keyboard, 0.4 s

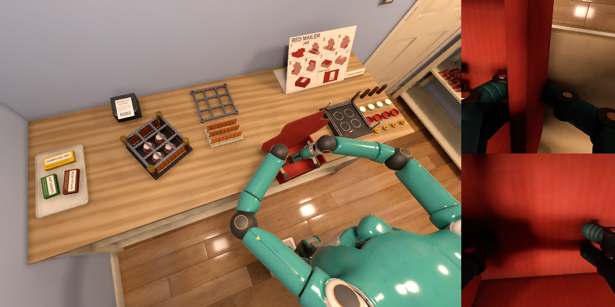R 426 953 416, -10 98 17, -92 -2 -40, 81, tips 0 -50 145, 12 48 146, -12 49 147. L 290 943 349, 19 98 10, -89 21 -40, 4, tips 0 10 142, 12 -10 144, -12 -10 144. Base. Camera 974, 8 91 40, 100 -8 0

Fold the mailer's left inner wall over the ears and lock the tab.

R> x2 L> a2 f6 s1 k6 j12 x4 thumb 0 10 6 index 0 -8 3 middle 0 -8 3
